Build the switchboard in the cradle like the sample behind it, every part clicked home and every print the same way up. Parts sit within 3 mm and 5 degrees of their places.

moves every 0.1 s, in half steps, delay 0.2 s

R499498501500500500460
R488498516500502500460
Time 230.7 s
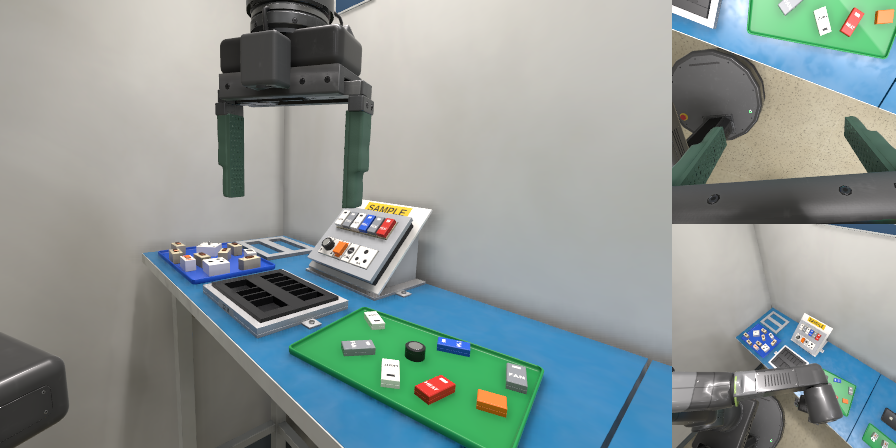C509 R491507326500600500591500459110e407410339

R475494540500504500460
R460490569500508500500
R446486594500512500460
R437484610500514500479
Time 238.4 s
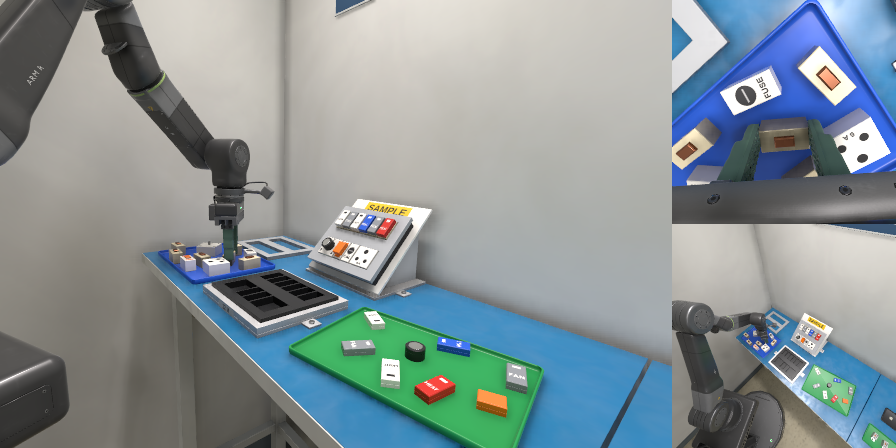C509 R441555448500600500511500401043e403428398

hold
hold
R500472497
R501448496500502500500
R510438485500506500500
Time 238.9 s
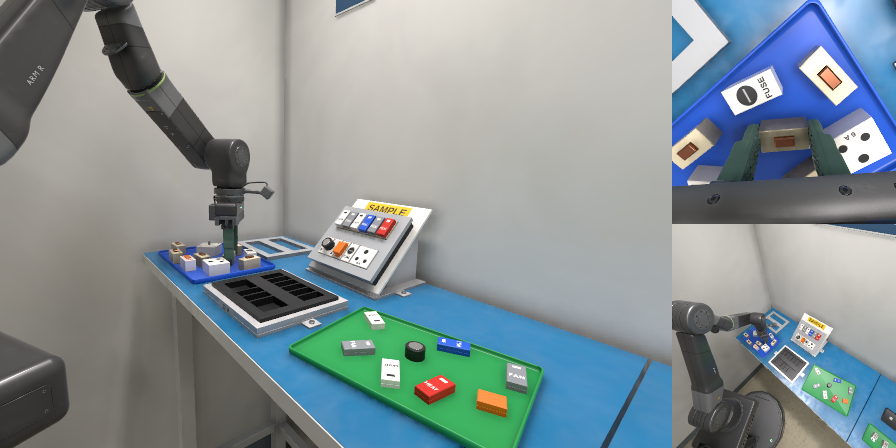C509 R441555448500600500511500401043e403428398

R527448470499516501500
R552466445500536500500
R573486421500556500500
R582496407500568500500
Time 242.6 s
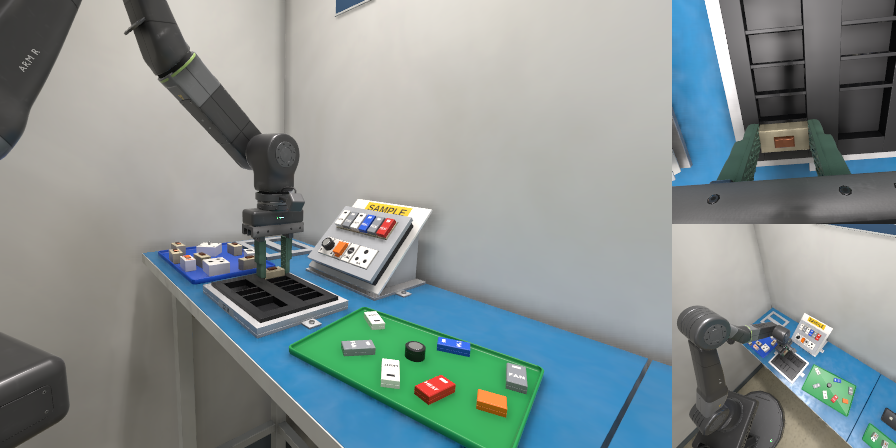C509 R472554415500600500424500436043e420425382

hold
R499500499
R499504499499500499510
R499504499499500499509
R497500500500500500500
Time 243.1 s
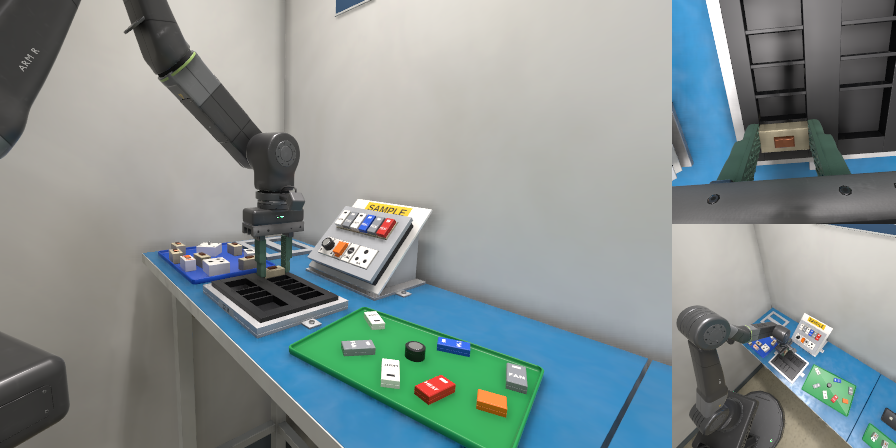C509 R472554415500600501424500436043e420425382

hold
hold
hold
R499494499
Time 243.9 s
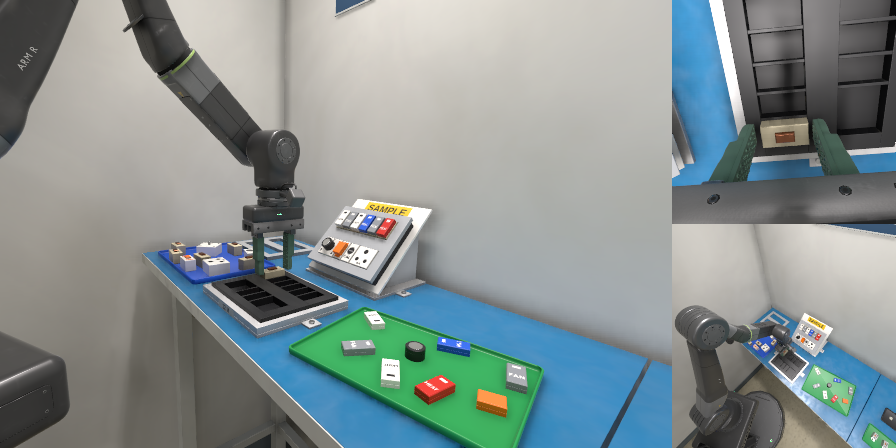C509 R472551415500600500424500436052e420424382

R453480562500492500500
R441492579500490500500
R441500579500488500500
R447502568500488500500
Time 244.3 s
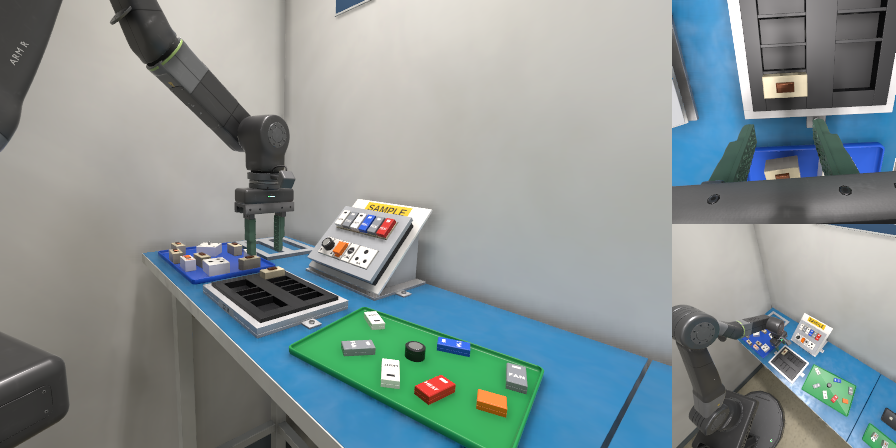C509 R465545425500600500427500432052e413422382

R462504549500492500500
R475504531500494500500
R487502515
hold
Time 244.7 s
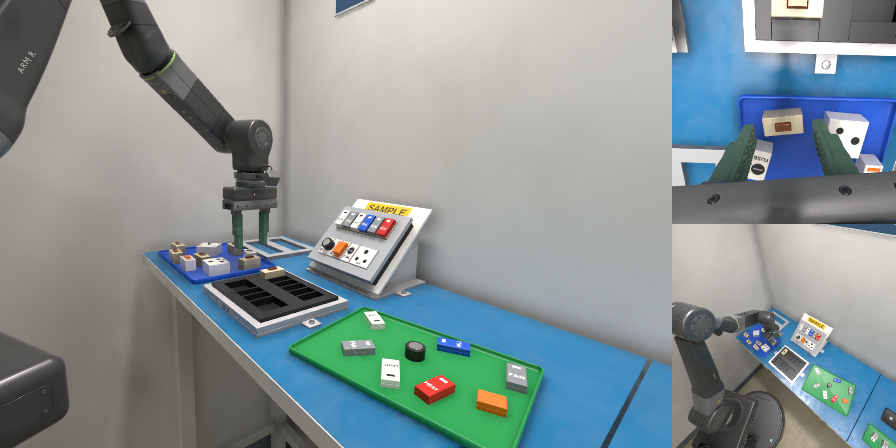C509 R455546439500600499432500427052e408424389

hold
hold
hold
hold
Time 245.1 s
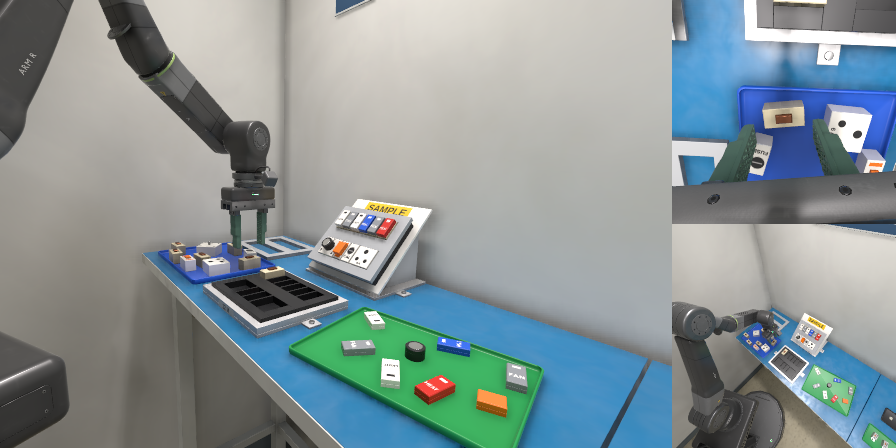C509 R454546440500600500432500426052e408424390

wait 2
R500512497
R500524497
R500532497
R499534499
R499526499
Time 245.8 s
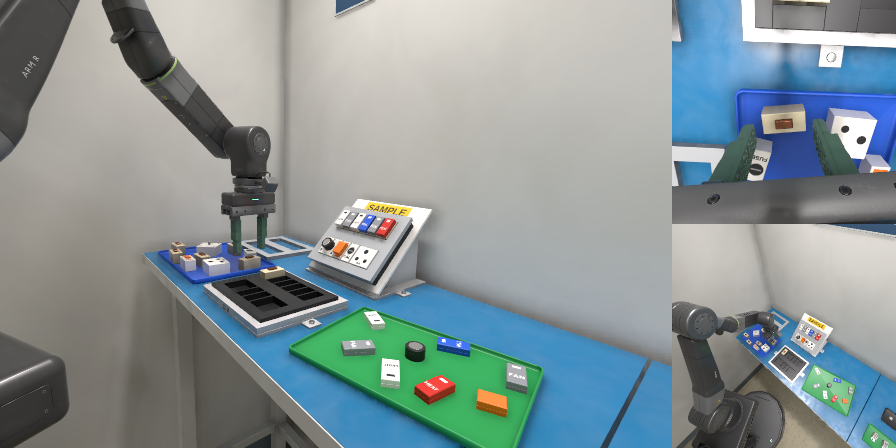C509 R454549440500600500432500426052e409425391

R499518499
hold
R500502497
R500498497500502500460
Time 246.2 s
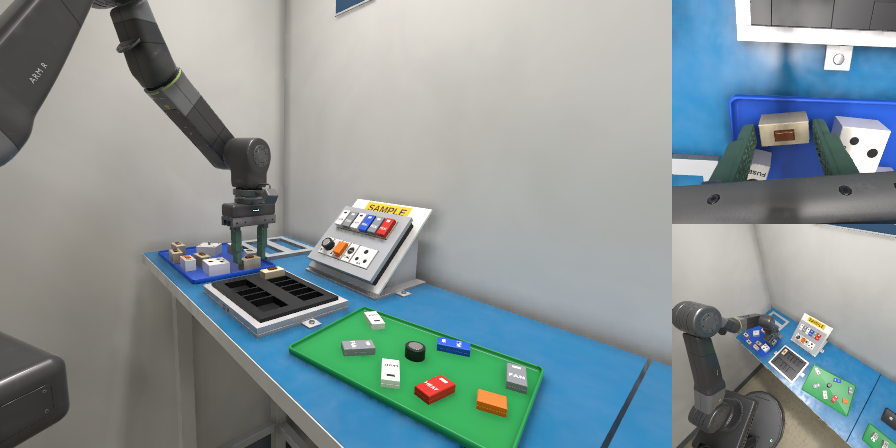C509 R454555440500600500432500426052e410428394

R499498499500502500460
R499498499501500501460
hold
R499500499500500500460
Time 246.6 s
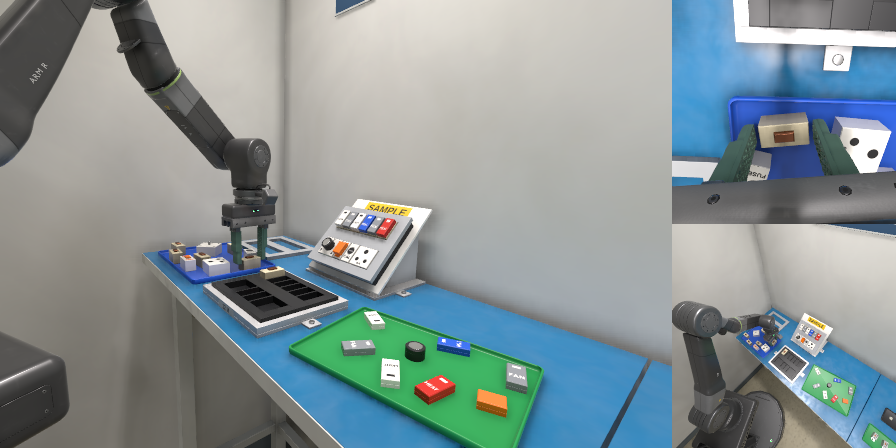C509 R454555440500600500432500427051e410428394

R499500499500500500490
R499500499500500500490
R499500499500500500490
hold
hold
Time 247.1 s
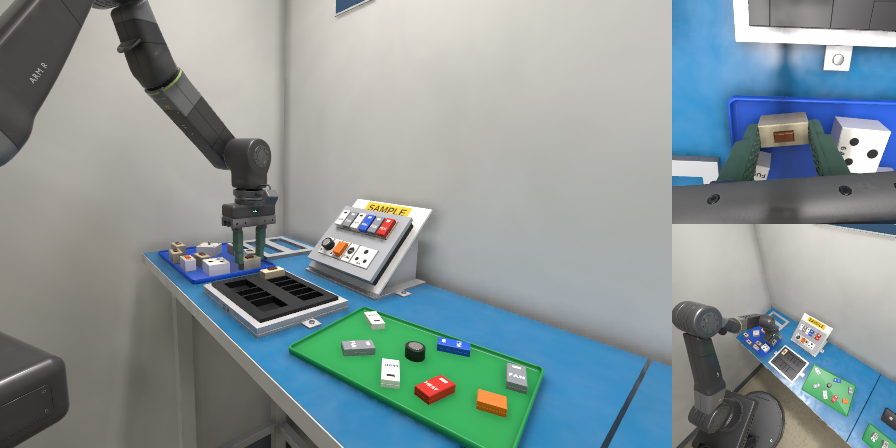C509 R454555440500600500432500427043e411428394

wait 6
R500470500
R501444496
R513436479
R529448459500504500500
R551470430500508500500
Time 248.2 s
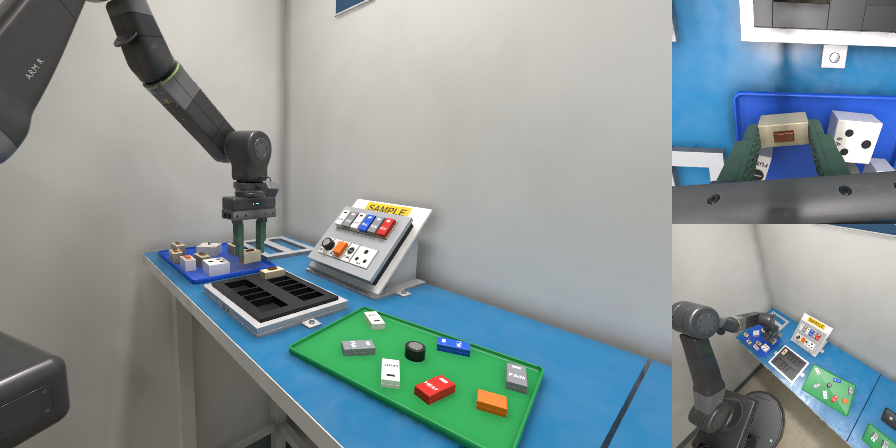C509 R454549439500600500432500427043e409426391

R568490405500510500500
R572502401500512500500
R564506413499512499500
R546512436499508499500
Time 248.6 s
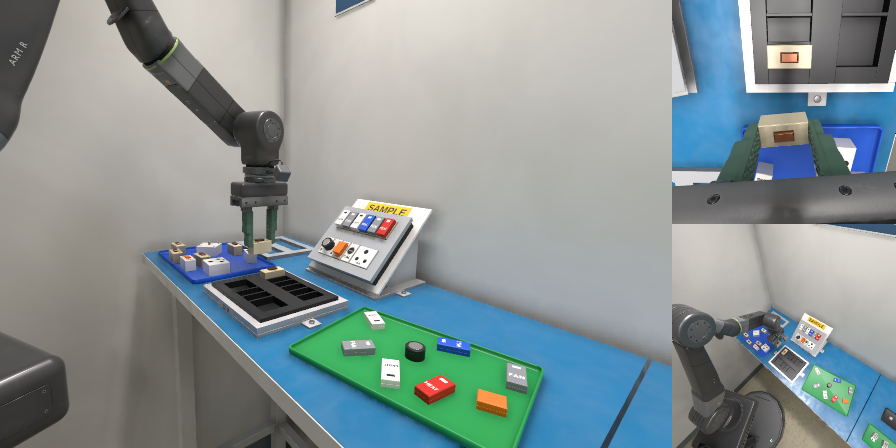C509 R464542426499600501428500430043e412421381

R527516457500506497500
R511512478
hold
hold
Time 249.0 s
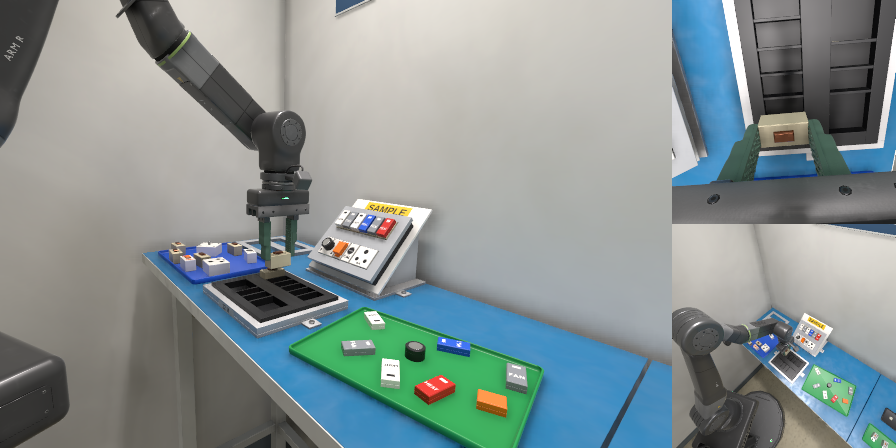C509 R475545411500600501424500435043e418422377

hold
hold
hold
R497498500
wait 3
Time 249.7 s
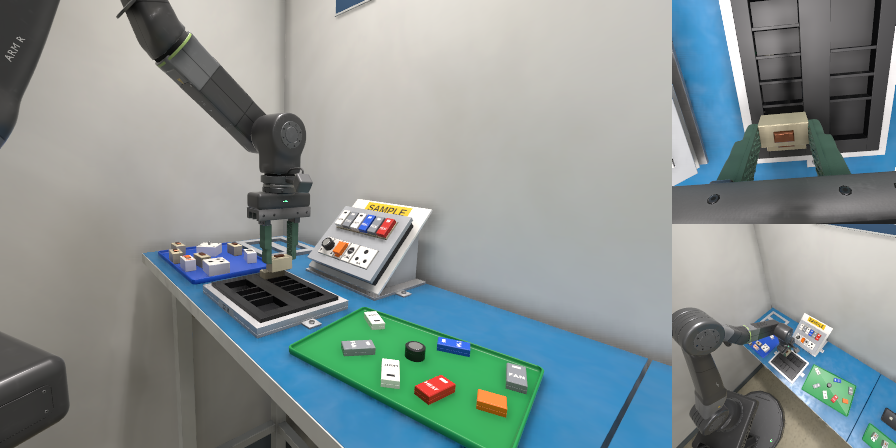C509 R476545411500600500424500436043e418422377

R499510499
R499522499
R499524499
R497520500
R497518500
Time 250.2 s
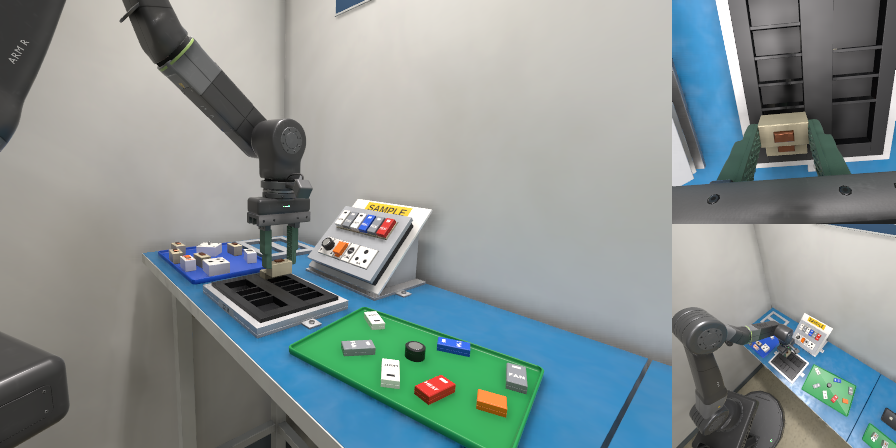C509 R476548411500600500424500436043e419423378

R499518499
R499522499
R499524499
R499522499
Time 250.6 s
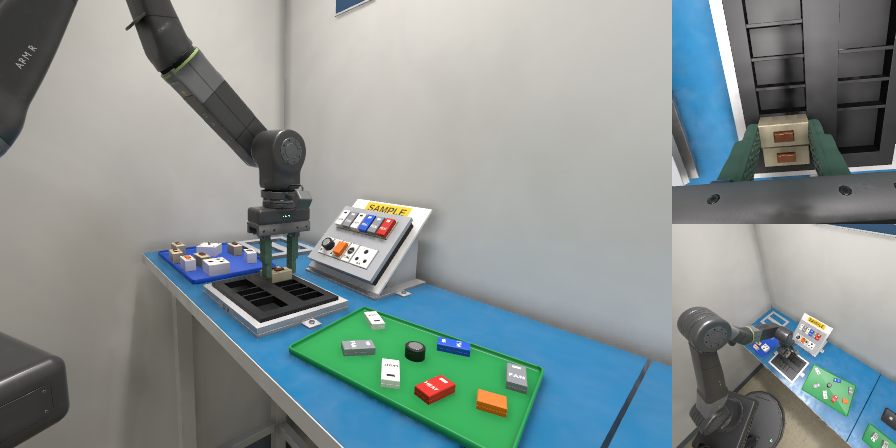C509 R476553411500600500424501436043e422425380

R499526499500500500500
hold
R499524499
R499516499
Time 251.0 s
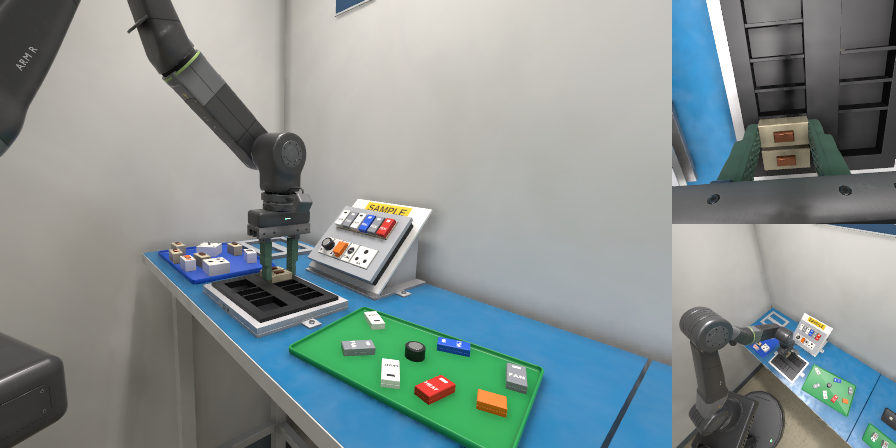C509 R476554411500600500424500435043e423425381

R499506499
R499500499
R499494499
hold
hold
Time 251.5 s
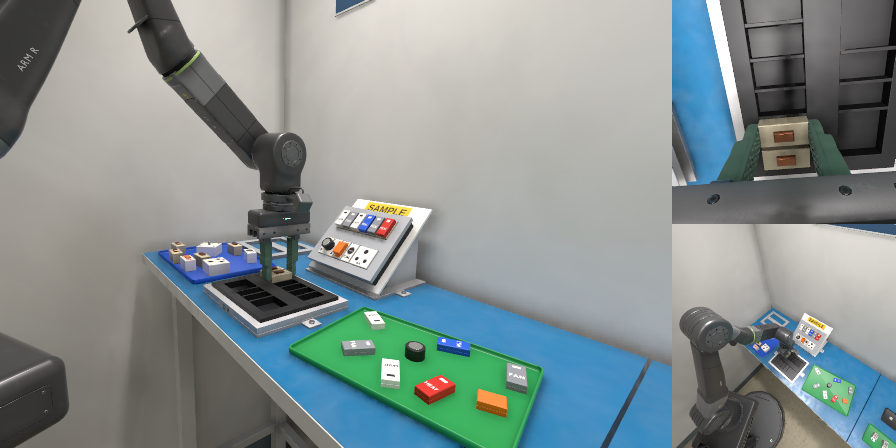C509 R476554411500600500424500436043e422425380

hold
R499498499
R499500499500500500510
R499500499500500500509
hold
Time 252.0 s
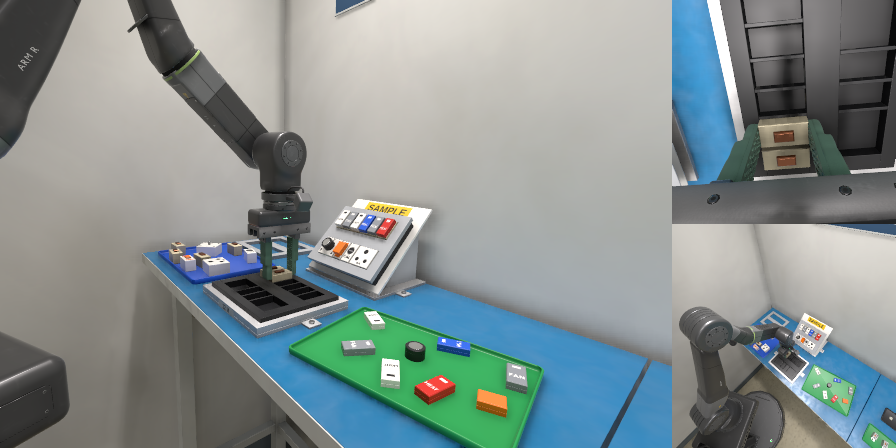C509 R476553411500600500424500436043e422425380

hold
R496496499
R496476499500498500500
R492454506500494500500
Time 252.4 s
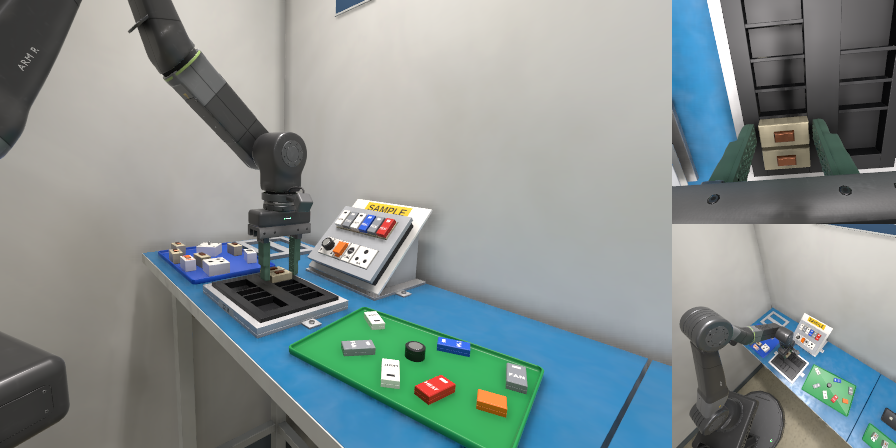C509 R476553411500600500424500436052e422425380

R475454534500478500500
R454468566500458500500
R437486594500438500500
R430494606501424499500
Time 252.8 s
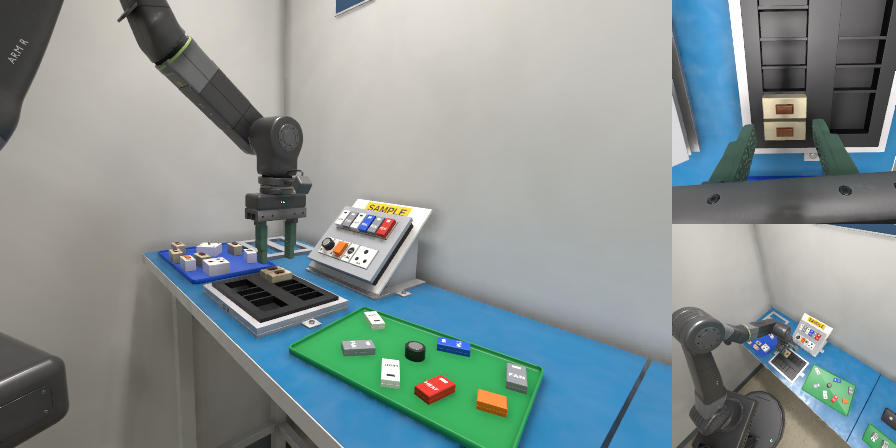C509 R472546416500600500432500427052e418422379

R424500609500418500500
R424500609500416500500
R426500611501416501500
R427498609501418501500
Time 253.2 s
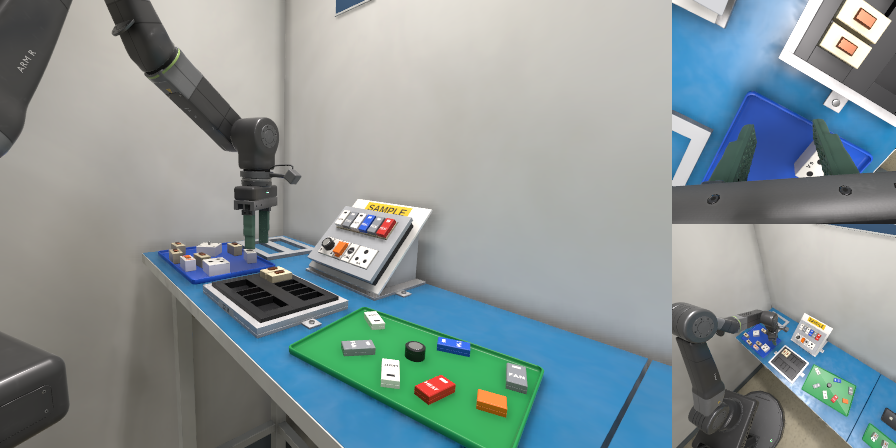C509 R457545439500600499482500402052e410424388

R431500602501418501500
R439504590501422501500
R454504566501440501500
R469504544501460499500
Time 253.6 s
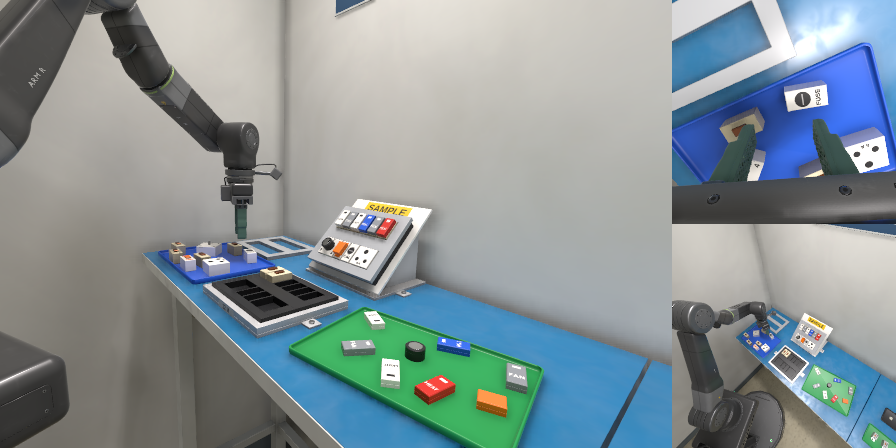C509 R442545462500600500542500409052e403429399

R484502521501480499500
hold
R501498499501500501500
hold
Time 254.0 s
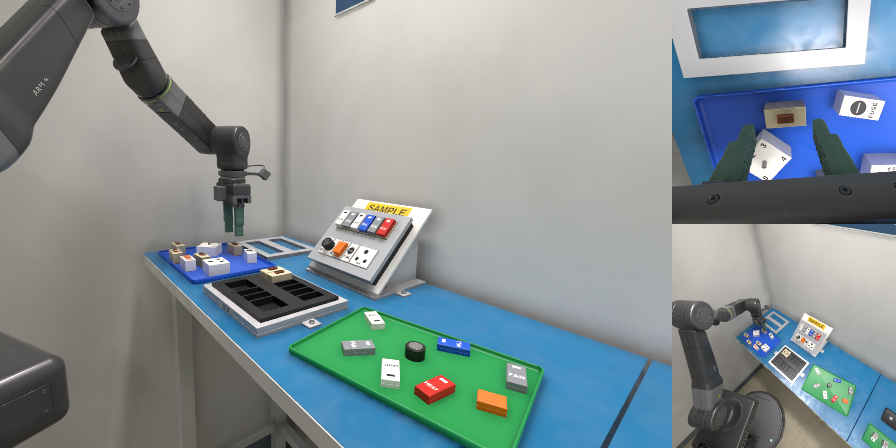C509 R436546470501600500564499423052e399432405

hold
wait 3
R501498496
hold
hold
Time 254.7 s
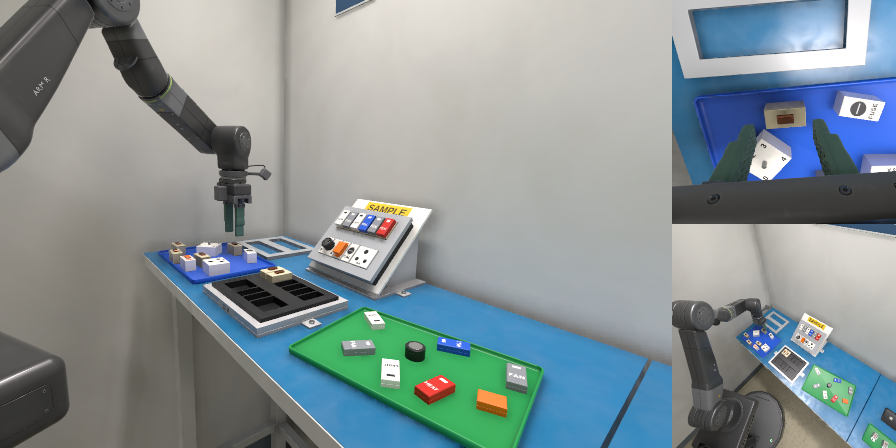C509 R437546470500600500564500423052e400432405

hold
R499512499
R499526499
R500534497
R500534497
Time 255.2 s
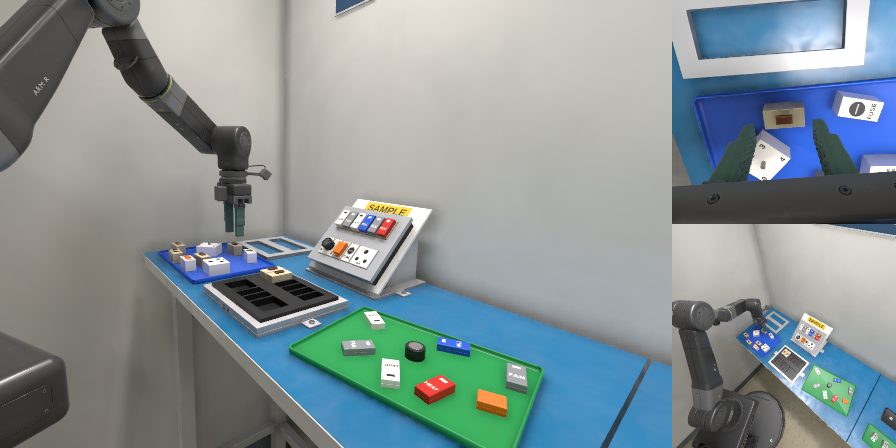C509 R437547470500600500564500423052e400433405

R500526497
R500518500
hold
hold
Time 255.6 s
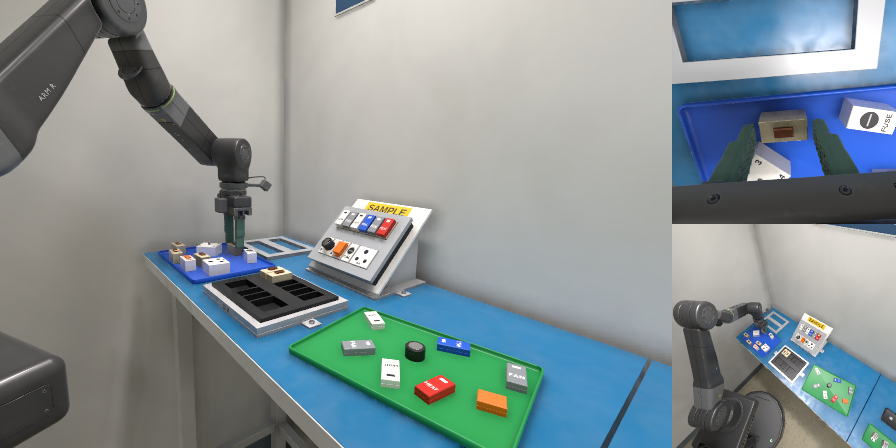C509 R437553470500600500564500423052e401436408

R500498497500502500460
R500498497500502500460
R500498497500500500460
hold
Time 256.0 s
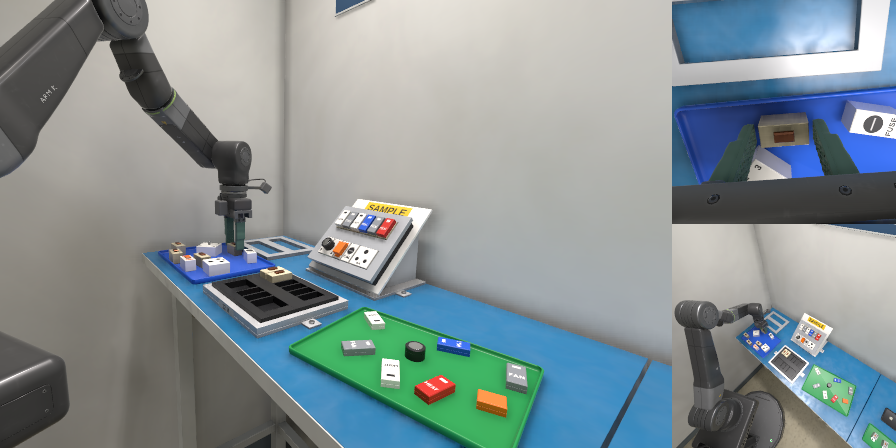C509 R437555470500600500564500423052e401436409

hold
R499500499500500500490
R499500499500500500490
R499500499500500500490
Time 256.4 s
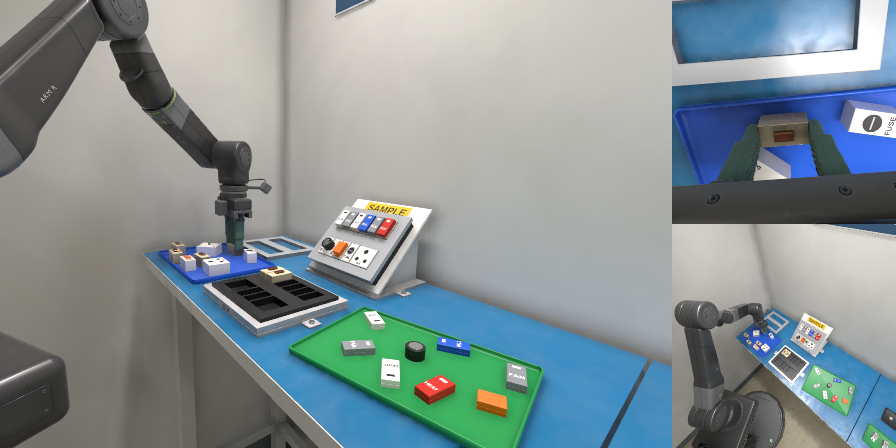C509 R437555470500600500564500423043e401436409

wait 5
R499472499
R501444496
R512436481500506500500
R525448460500518500500
R547470429500538500500
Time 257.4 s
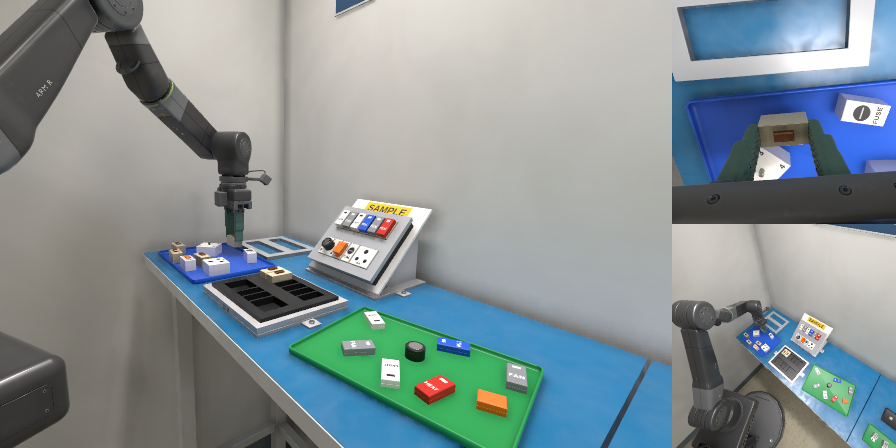C509 R437547469500600500563500423043e400434406

R565486403500558500500
R573496391500570500500
R573498391500574500500
R571500390500576500500
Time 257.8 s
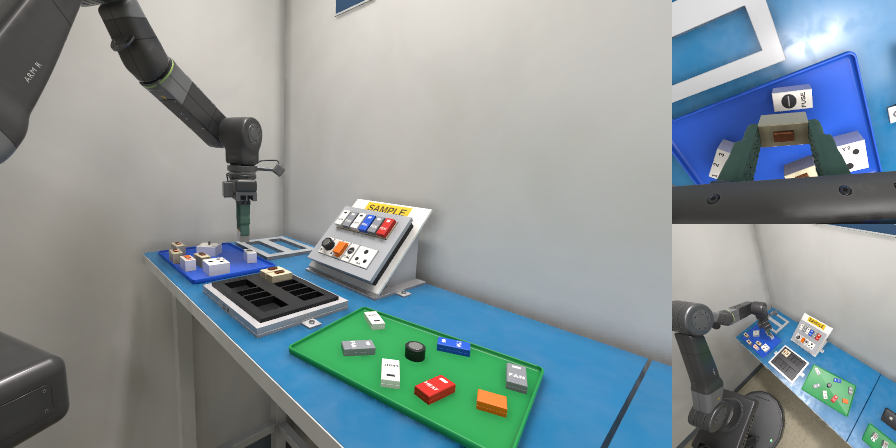C509 R448542453500600500534501406043e404427396

R571498390499576499500
R573498391499574499500
R572500392499574499500
R565502400500574500500
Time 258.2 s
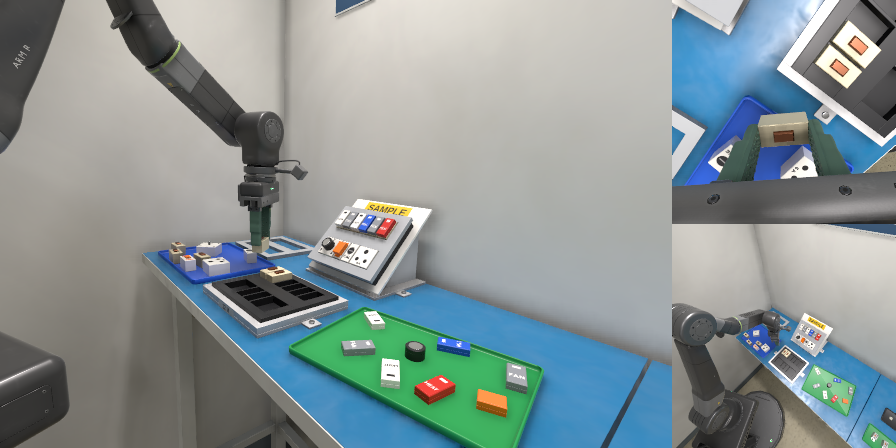C509 R464542429500600501478501402043e411422384

R556506413500570500500
R542512435499554499500
R526516459499536499500
R510512480499518499500
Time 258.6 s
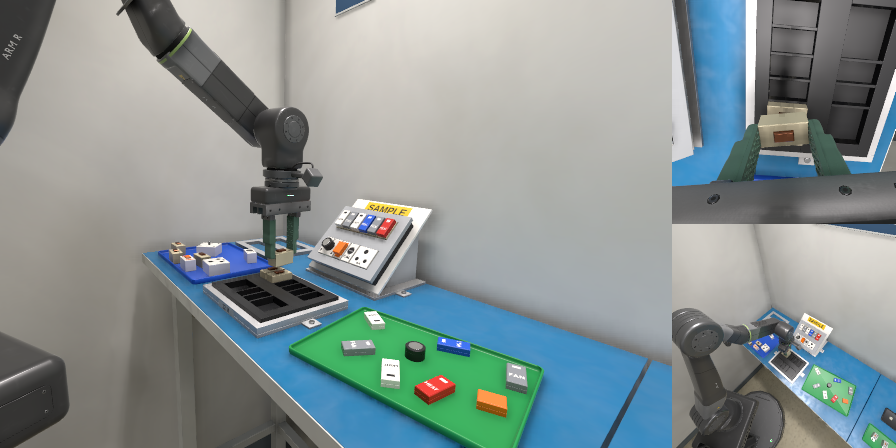C509 R476543411499600501436501423043e418421376

hold
R497498500500500500500
hold
hold
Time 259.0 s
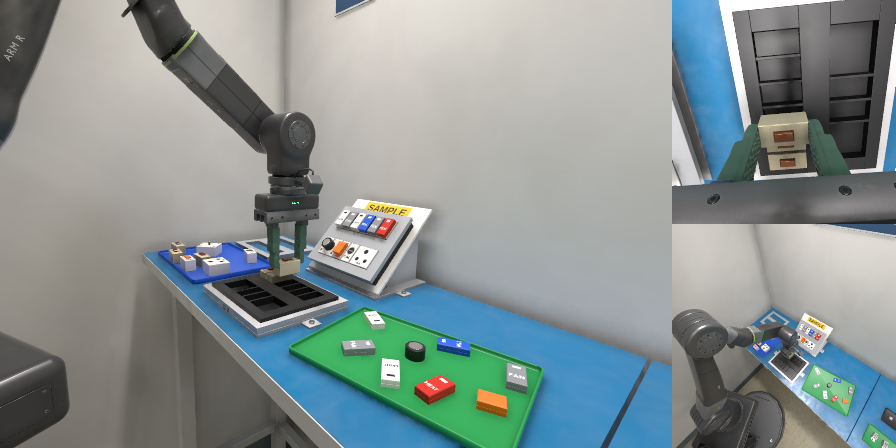C509 R480545406500600500424500435043e421422375

R500510500
R499522501
R497524500
R497520497
R499516499
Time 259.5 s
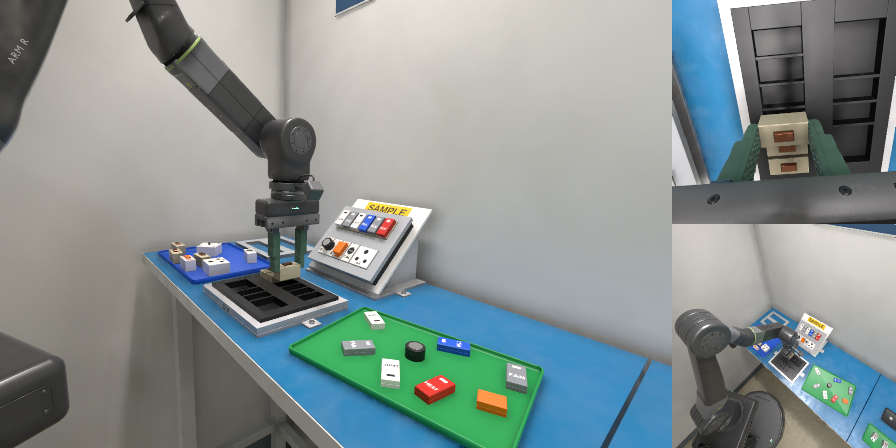C509 R480549406500600500424500435043e422423376

R499518499
R499524499
R499524499
R499522499
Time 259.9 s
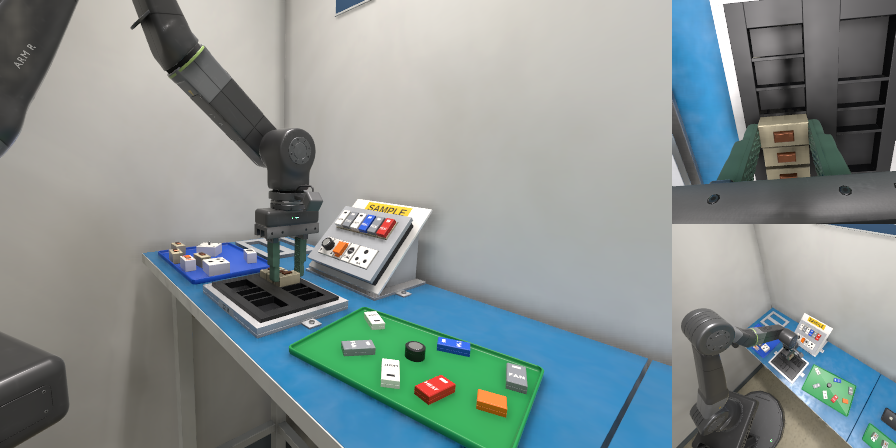C509 R480553406500600500424500435043e424425378

R499524499
R499526499
R499524499
R499516499
R499506499
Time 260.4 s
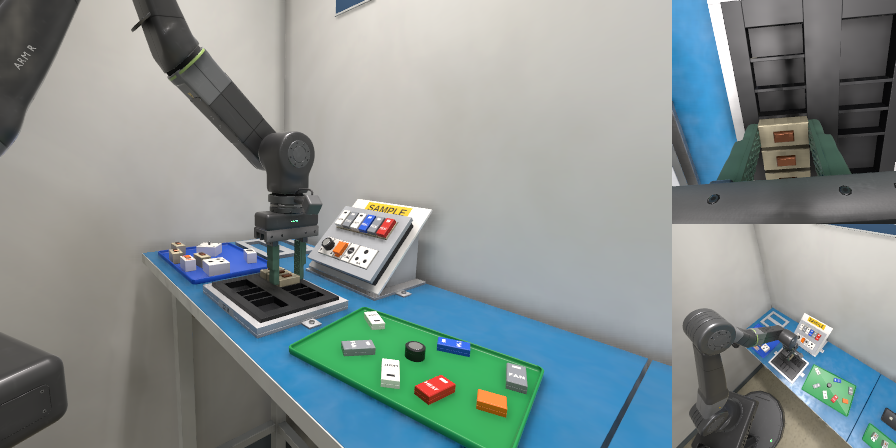C509 R480554406500600501424501435043e425426379

R499498499
R499494499
hold
hold
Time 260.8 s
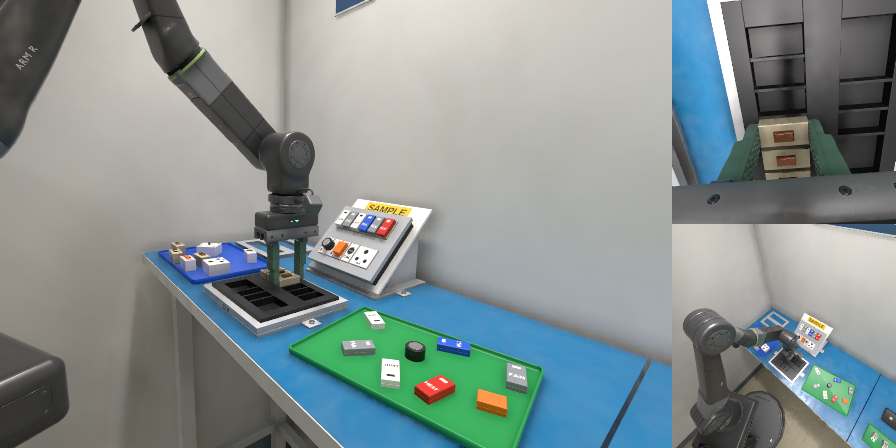C509 R480554406500600500424500435043e425426378

hold
R499498499
R499500499500500500510
R499500499500500500509
hold
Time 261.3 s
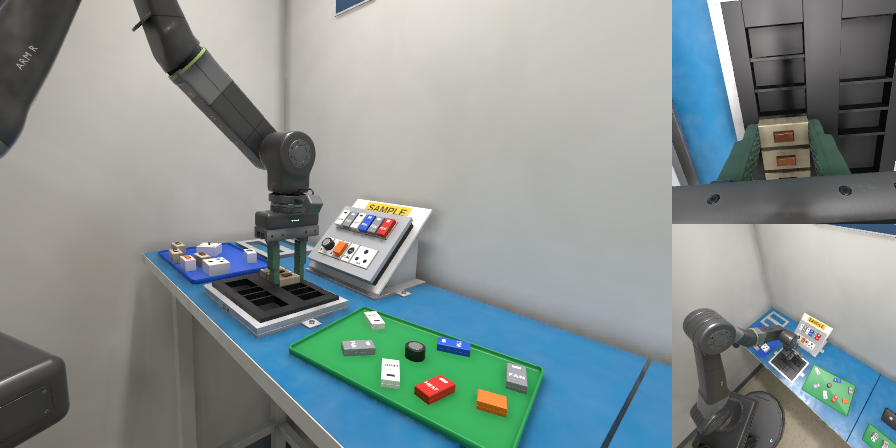C509 R480553406500600500424500435043e425425378

hold
hold
hold
R497494500
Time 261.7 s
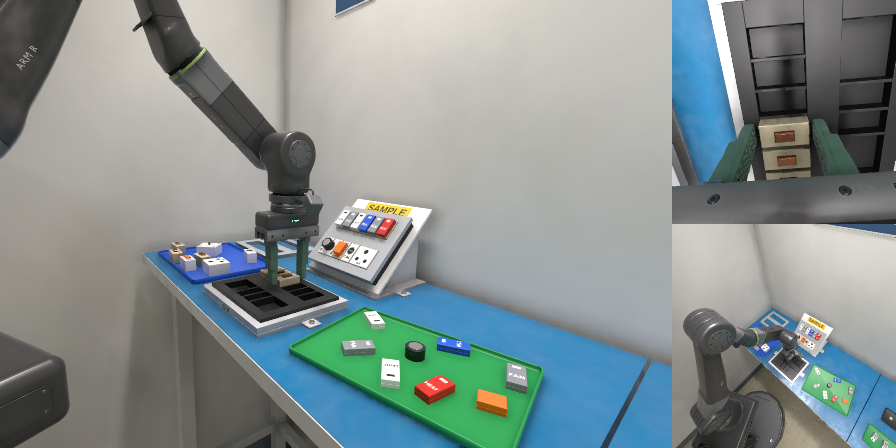C509 R480553406500600500424500435052e425425378

R497474500
R489456503500496500500
R461456519500482500500
R431468538500466500500
R405484555500450500500
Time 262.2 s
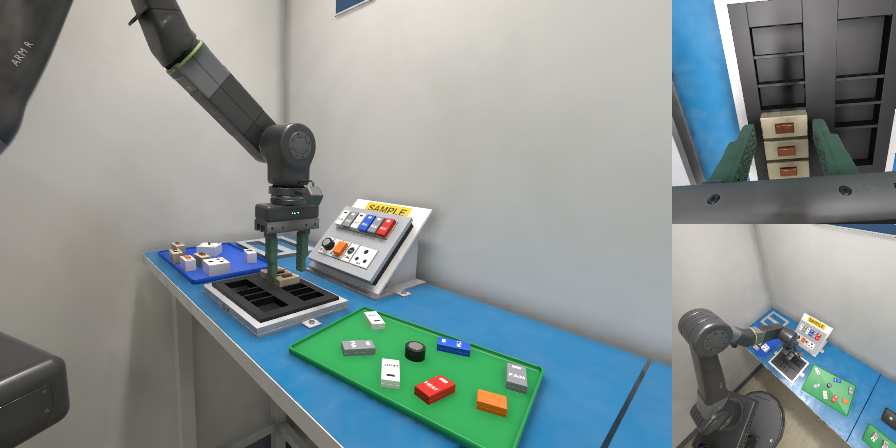C509 R479549406500600500424500435052e422423376

R390494563500440500500
R385498566500434500500
R386500565500434500500
R386500565501434501500
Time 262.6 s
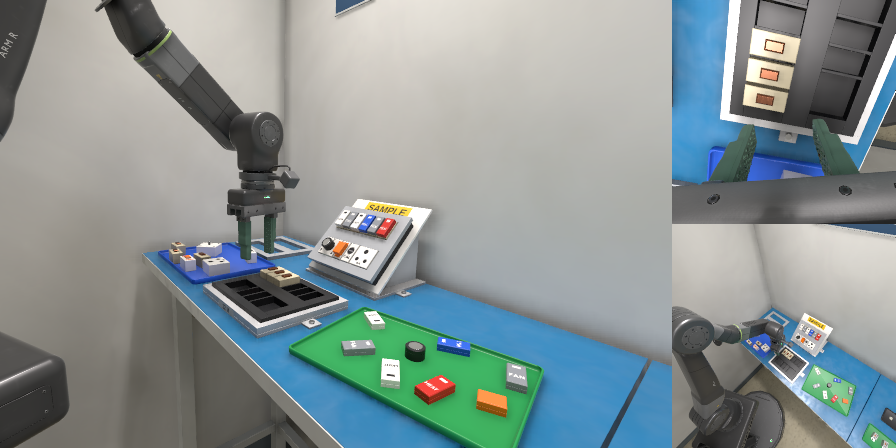C509 R461544417500600500451500413052e410419378

R385500566501434501500
R385500566501432501500
R386500565501432501500
R396502560501434501500
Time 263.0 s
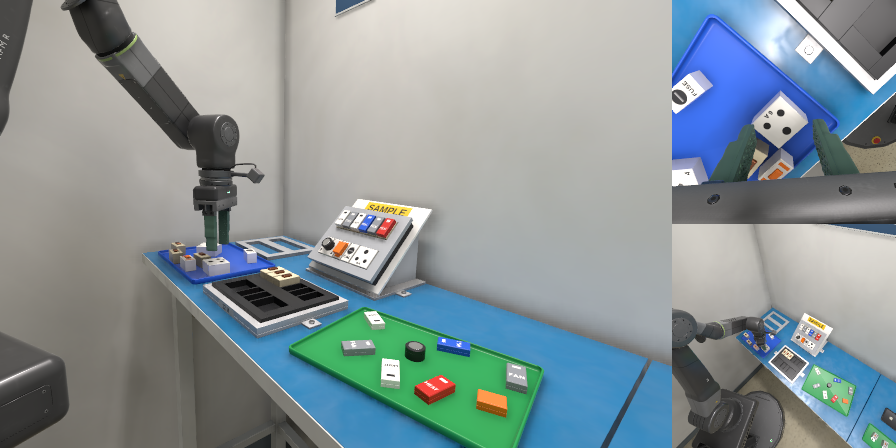C509 R437545431500600500498500400052e398418382

R407504554500438500500
R430504542500452500500
R453504528501468501500
R478502513501484501500
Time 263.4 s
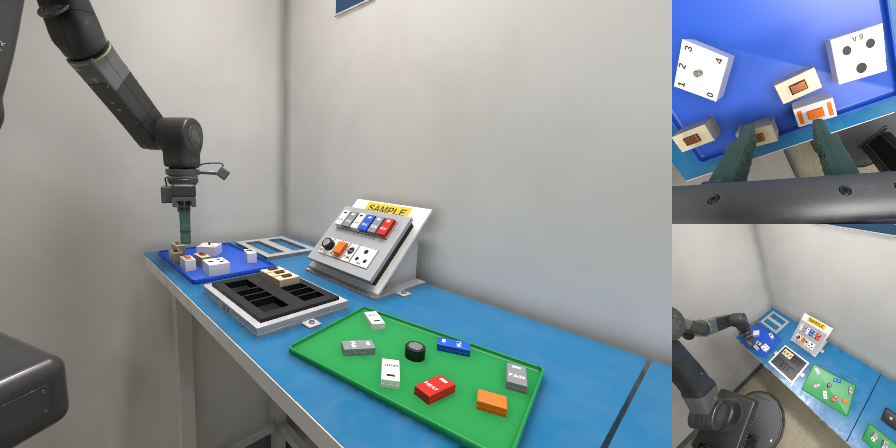C509 R414545445501600500546499411052e388419387

R493500502
hold
hold
R501512499
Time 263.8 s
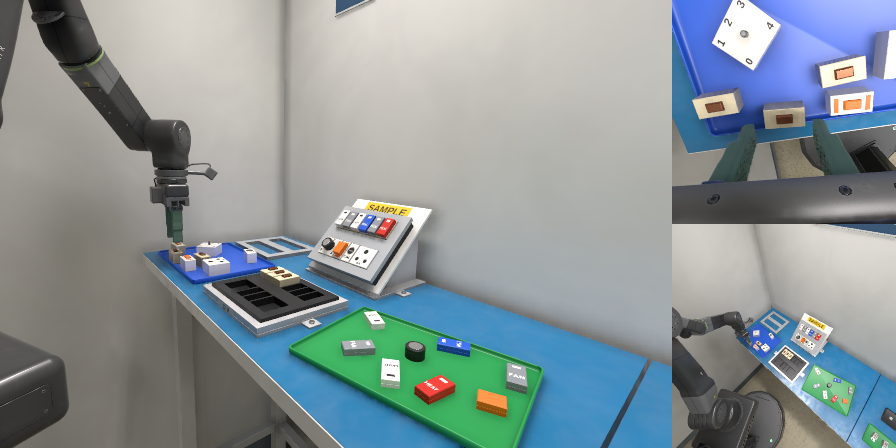C509 R408546449501600500559500419052e385420389

R500524497
R500534497
R500534497
R501526499
R501516499
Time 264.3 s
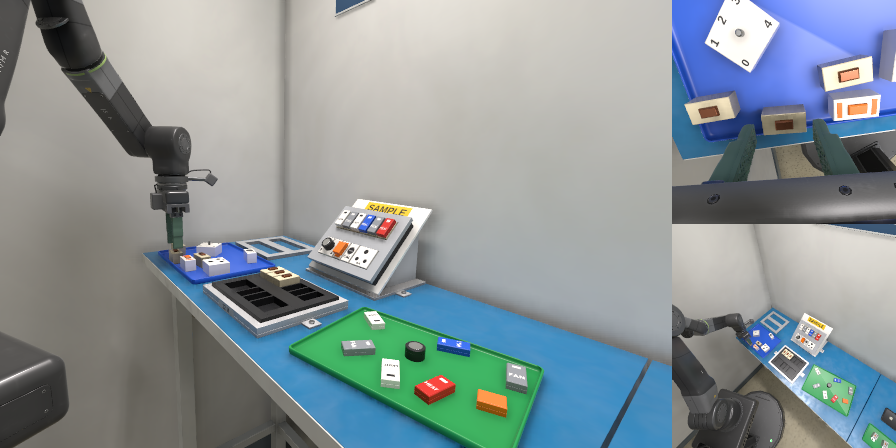C509 R408549449500600500558500419052e385422392

R500508497
hold
hold
R499498499500502500460
